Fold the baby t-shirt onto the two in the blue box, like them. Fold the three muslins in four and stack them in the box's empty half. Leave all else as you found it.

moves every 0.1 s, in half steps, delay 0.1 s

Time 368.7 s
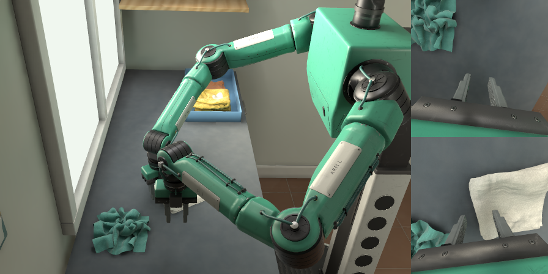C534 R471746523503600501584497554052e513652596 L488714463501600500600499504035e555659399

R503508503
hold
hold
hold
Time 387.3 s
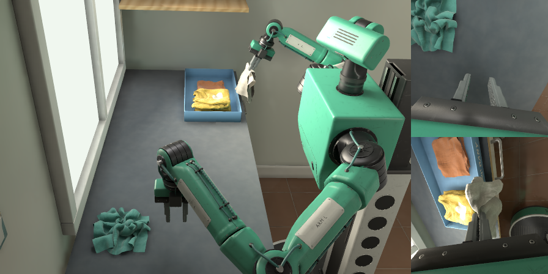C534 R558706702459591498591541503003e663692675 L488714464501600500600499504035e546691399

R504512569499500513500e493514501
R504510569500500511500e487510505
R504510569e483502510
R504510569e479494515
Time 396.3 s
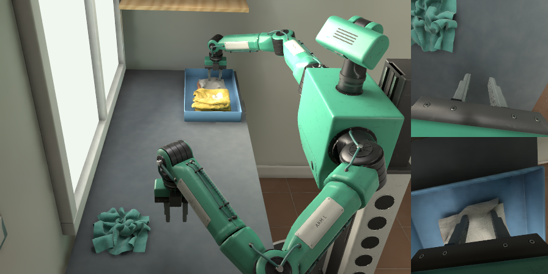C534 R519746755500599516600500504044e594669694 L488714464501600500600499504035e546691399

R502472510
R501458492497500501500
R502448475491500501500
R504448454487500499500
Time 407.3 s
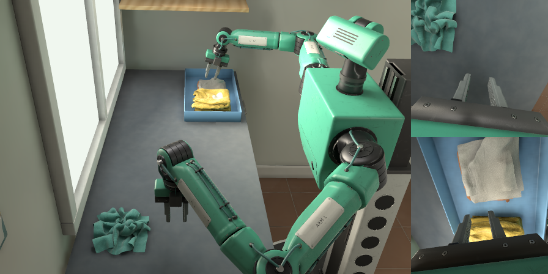C534 R513724715473596499596527504035e619670695 L488714464501600500600499504035e546691399

R502474416500500489500e484496502
R501478414500500485500e471496503
R502482412500500480500
R499482413501500483500
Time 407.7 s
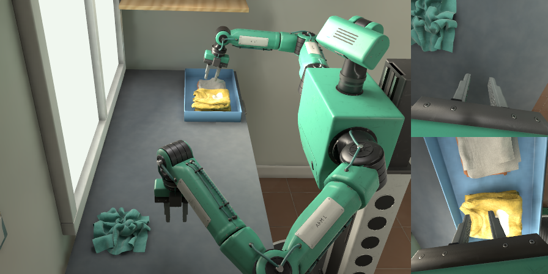C534 R513719697480598499598520504035e617670695 L488714464501600500600499504035e546691399

R500484416500500485500
R501488431499498487500
R501492451499498491500
R503496473
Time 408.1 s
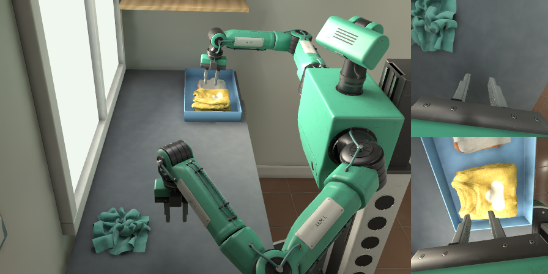C534 R512716680491600500600509504035e609669695 L488714464501600500600499504035e546691399

hold
hold
hold
hold
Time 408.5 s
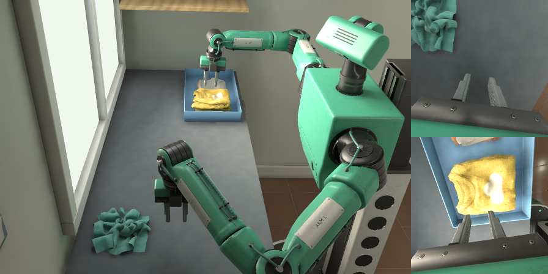C534 R512715677493600500600507504035e608668695 L488714464501600500600499504035e546691399

hold
R501498498 L503500499
hold
Re496492500 Le500496500
Re496486500 Le502492501
Re496482500 Le504488500
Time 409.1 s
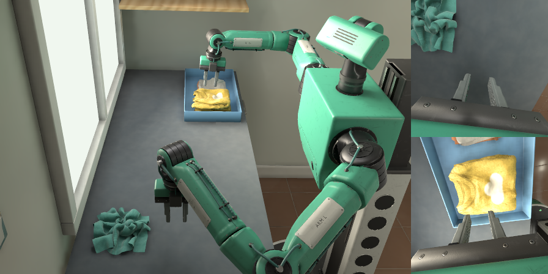C534 R512716677493600499600507504035e608668695 L488714464501600500600499504035e546691399

Re497478501 Le504488500
R503500499e497474501 Le504486500
Re496472500 Le504484500
Re496468500 Le506482500
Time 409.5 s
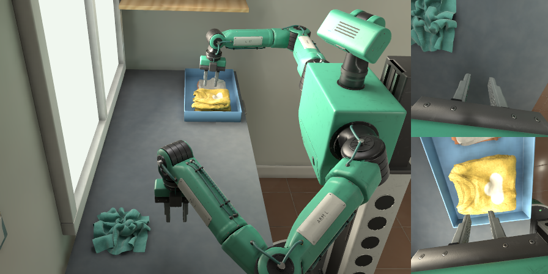C534 R512716677493600499600507504035e608663695 L488714464501600500600499504035e547688398

Re496464500 L503502497e506480500
Re496462500 Le507478499
Re494464500 Le506480500
Re494464500 Le506478502
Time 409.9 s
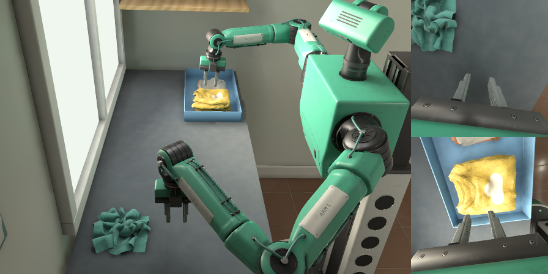C534 R512716677493600499600507504035e608656695 L488714464501600500600499504035e549683398

Re491460501 Le506476502
Re491460501 Le506476502
Re491460501 Le506476502
Re489460500 Le506476502
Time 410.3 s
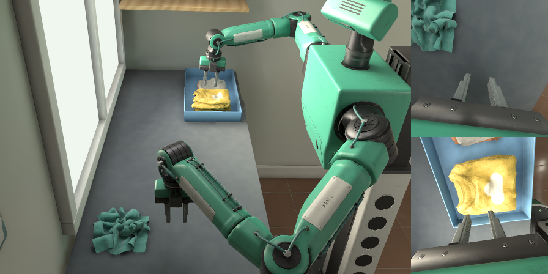C534 R512716677493600499600507504035e607648695 L488714464501600500600499504035e551678398

Re489460500 Le506476502
Re489462500 L503498499e505476504
R503496499e487460499 Le505474504
Re485458500 Le505472504
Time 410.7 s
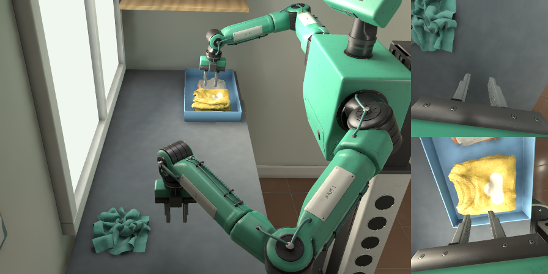C534 R512716677493600499600507504035e605639695 L488714464501600500600499504035e552673398

Re483458499 Le505472504
Re483460499 Le505474504
Re483462499 L503498499e505474504
Re481462499 Le504474506
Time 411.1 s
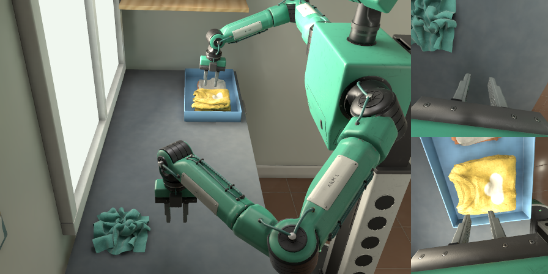C534 R512716677493600499600507505035e603630695 L488714464501600500600499504035e554667398

R503496499e483466499 Le502478505
Re486474498 Le502482505
Re487482499 Le501488503
Re489484500 Le501490503
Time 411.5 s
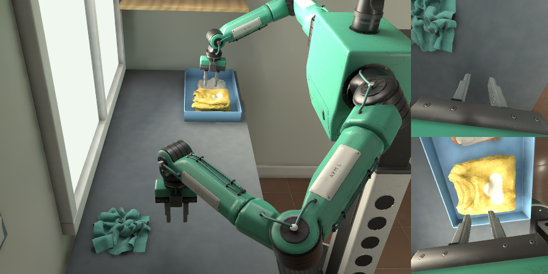C534 R512716677493600499600507505035e600623695 L488714464501600500600499504035e555662399

R503496499
Re492492499 L503496499e498494504
hold
L501496498
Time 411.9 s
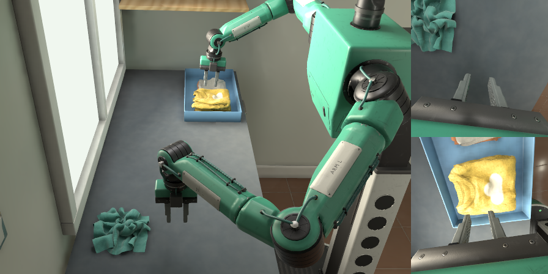C534 R512716677493600499600507504035e599620695 L488714464501600500600499504035e555660399

hold
hold
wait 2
R499496497
R493498495
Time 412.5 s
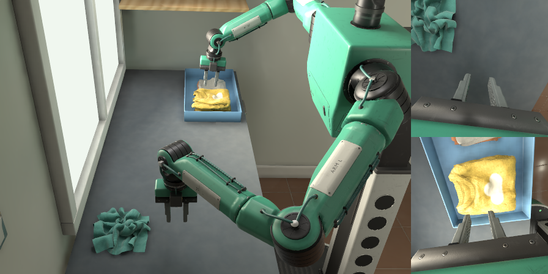C534 R512716677493600499600507504035e599620695 L488714464501600500600499504035e555660399

R485498489503500499500
R476500486
R467500480503500499500
R461502475503500499500
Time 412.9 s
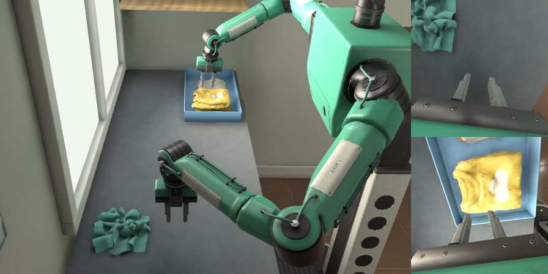C534 R508716675494600500600506505035e595620694 L488714464501600500600499504035e555660399

R452502469503500499500
R444502462503498499500
R439504455503498499500
R434506444504500500500e418518472
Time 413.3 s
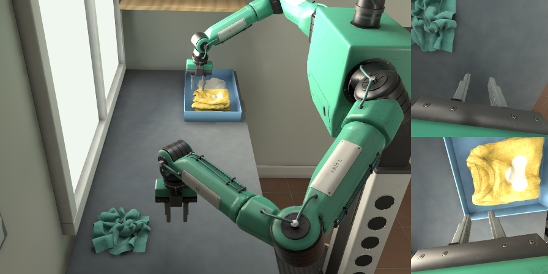C534 R496717668495600502600505505035e582621692 L488714464501600500600499504035e555660399

R429506436504500500500
R427508426
R425506415502500501500
R425506404502498501500
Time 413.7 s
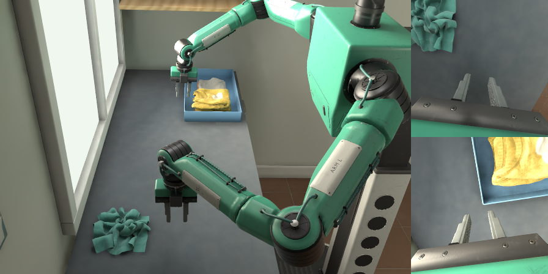C534 R480719653496600504600504506035e564625685 L488714464501600500600499504035e555659399

R427508394503498499500
R431510385
R435508375502500501500
R442508368
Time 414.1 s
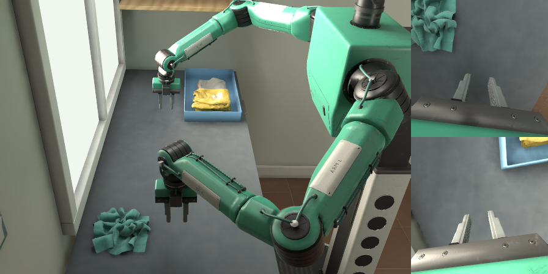C534 R464722630497600506600503506035e544629671 L488714464501600500600499504035e555659399

R449508362
R456508356
R465506351
R474504348497500501500
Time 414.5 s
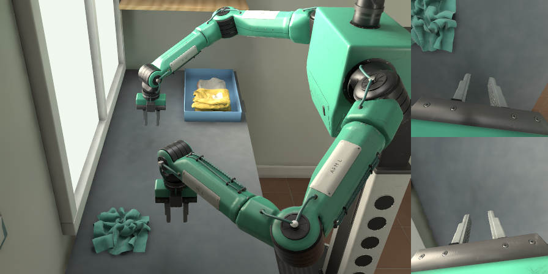C534 R454724599497600506600503506035e527634652 L488714464501600500600499504035e555659399

R485504349
R494502352498500499500
R502500356496500498500
R508500362496502500500
